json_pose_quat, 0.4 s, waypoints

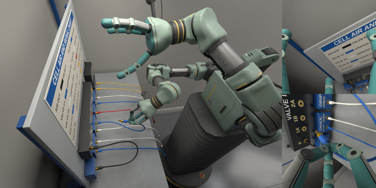R 593 15 1113, 69 2 -72, -65 45 -61, 0, tips 0 -2 147, 6 6 148, -7 3 148. L 655 42 1535, 98 0 -17, 0 -100 0, 142, tips 0 82 147, 71 -41 147, -71 -41 147. Base. Camera 675 392 1732, -20 -64 -74, -97 21 8
{"right": {"position": [0.593, 0.015, 1.113], "rotation": [0.323, -0.490, 0.787, -0.189], "gripper": 0.000, "thumb": [0.000, -0.002, 0.147], "index": [0.006, 0.006, 0.148], "middle": [-0.007, 0.003, 0.148]}, "left": {"position": [0.655, 0.042, 1.535], "rotation": [0.001, -0.766, 0.001, -0.642], "gripper": 0.142, "thumb": [0.000, 0.082, 0.147], "index": [0.071, -0.041, 0.147], "middle": [-0.071, -0.041, 0.147]}, "base": [0.000, 0.000, 0.000]}

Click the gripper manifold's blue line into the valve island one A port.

{"right": {"position": [0.656, 0.036, 1.104], "rotation": [0.329, -0.579, 0.687, -0.289], "gripper": 0.064, "thumb": [0.000, 0.035, 0.113], "index": [-0.036, -0.021, 0.096], "middle": [0.037, -0.021, 0.095]}, "left": {"rotation": [0.002, -0.766, 0.001, -0.643]}}
